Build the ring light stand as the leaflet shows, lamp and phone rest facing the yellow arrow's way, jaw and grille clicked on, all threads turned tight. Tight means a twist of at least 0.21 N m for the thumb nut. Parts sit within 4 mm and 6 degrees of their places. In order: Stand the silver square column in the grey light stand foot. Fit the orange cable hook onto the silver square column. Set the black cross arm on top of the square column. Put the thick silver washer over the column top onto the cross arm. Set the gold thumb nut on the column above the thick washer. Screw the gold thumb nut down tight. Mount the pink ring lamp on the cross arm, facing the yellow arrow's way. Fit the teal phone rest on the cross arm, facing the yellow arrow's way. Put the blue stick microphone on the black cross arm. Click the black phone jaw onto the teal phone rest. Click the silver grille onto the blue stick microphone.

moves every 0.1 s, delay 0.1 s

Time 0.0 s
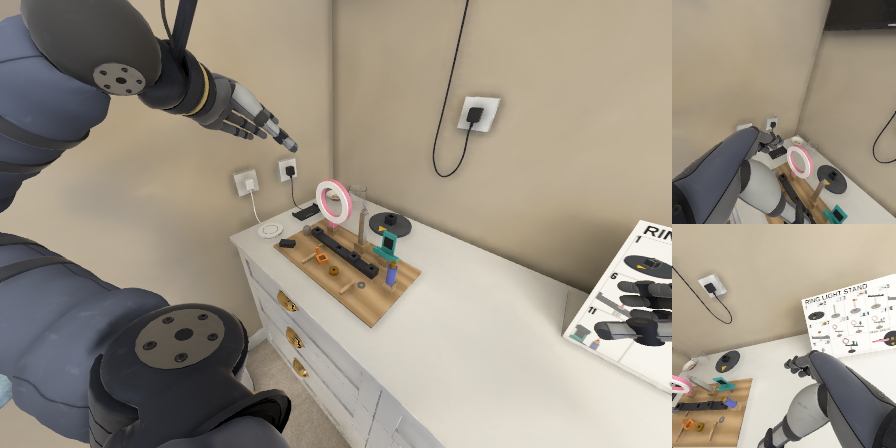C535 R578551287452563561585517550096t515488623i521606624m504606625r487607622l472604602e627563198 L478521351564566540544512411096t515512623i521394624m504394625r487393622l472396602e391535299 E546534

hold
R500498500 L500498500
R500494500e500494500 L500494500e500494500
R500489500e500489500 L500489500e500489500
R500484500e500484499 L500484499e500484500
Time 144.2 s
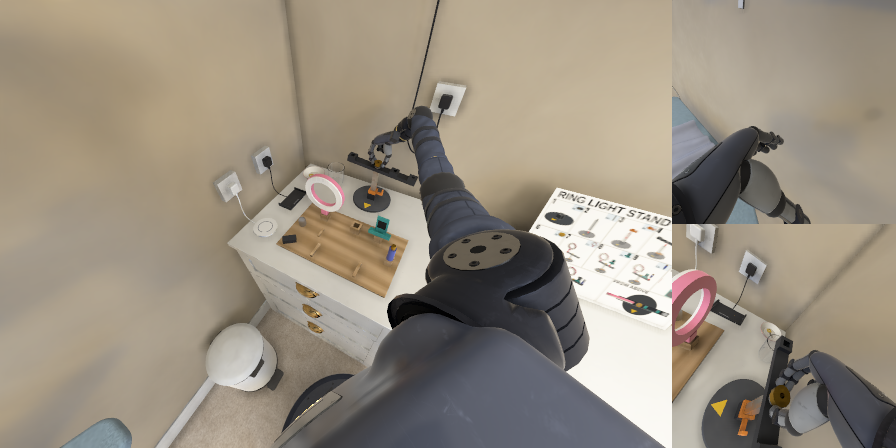C550 R544626439498600501429498570026t515526624i524567625m506567625r490541566l479539559e562586346 L346569220465561571589500545096t515512623i521394624m504394625r487393622l472396602e422540125 E458549

R500500500499546500500t501510498i499495499m500493498r500500497
R501500500499550500500t502509498r500500497l501500497e485524488
R500501500499552500500
R499501500498553500500i500496499r500500497l500500498
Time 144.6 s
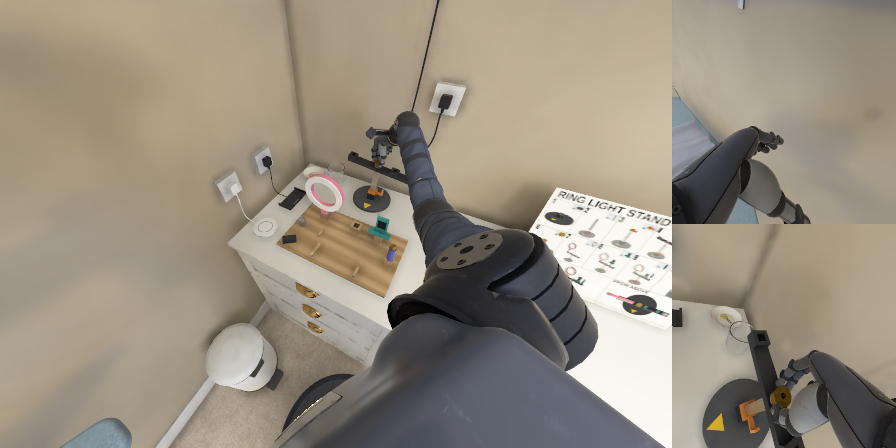C550 R544626439497600500487499599023t514528624i523566625m506567625r491540562l479539556e558599339 L346569220465561571589500545096t515512623i521394624m504394625r487393622l472396602e421540125 E458549

R499501500498554499500m500494498l500500498
R500501500498555499500t501510498r499500497l500500498
R500500500498549499500
R499500500499539499500r500501498l500501499
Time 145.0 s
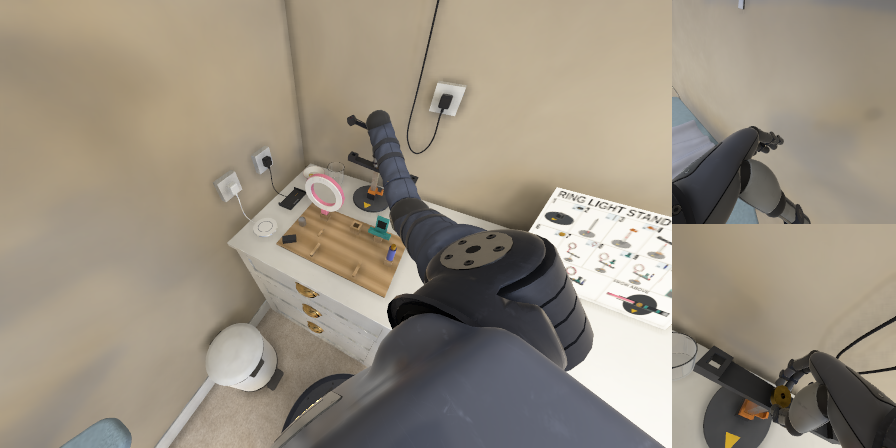C550 R543626439497600501556501583023t515528624i524565625m506567625r491540559l479539554e544598343 L346569220465561571589500545096t515512623i521394624m504394625r487393622l472396602e421540125 E458549

R499500500499533499500t501509498i499498500m500495499l500501499
R500500500499530500500i499497499m500494498
R500500500499523500500i499498499m500495498r499501499l500501499
R500500500499515499500t501507499i499498500
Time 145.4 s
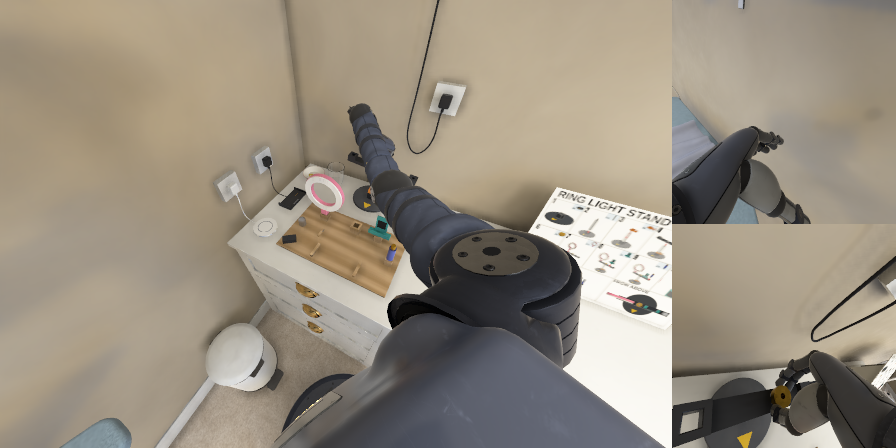C550 R543626439497600501595502532024t515528624i524566625m507567625r491541557l479540552e533582350 L346569220465561571589500545096t515512623i521394624m504394625r487393622l472396602e421540125 E458549

R500500499499508500500r499502499l500501499
Rm499495499l500501500
Rt502507498
hold
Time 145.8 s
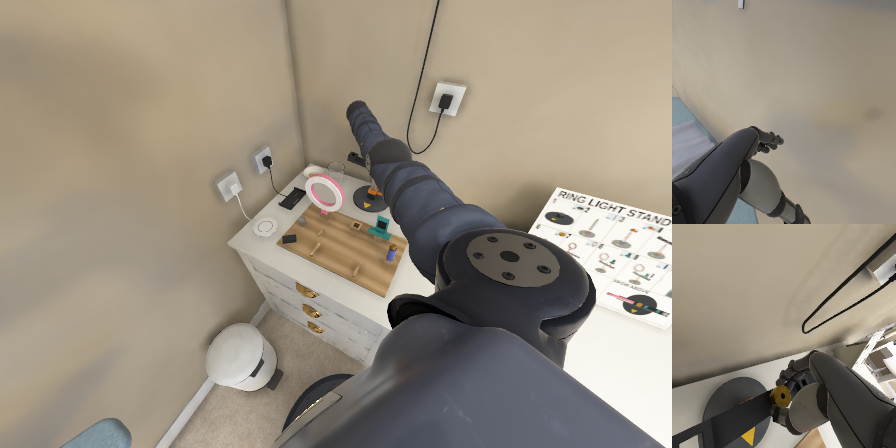C550 R543626439498600500598502518024t515528624i523566625m507567625r490543556l478542551e530569354 L346569220465561571589500545096t515512623i521394624m504394625r487393622l472396602e421540125 E458549

R500501500500499500500t501505499m500497499
R500500500500495500500t500502500i500499500m500499500
R500500500500489500500t499499500i500501500m500501500
R500501500501480500500t499498500i500502500m500503500
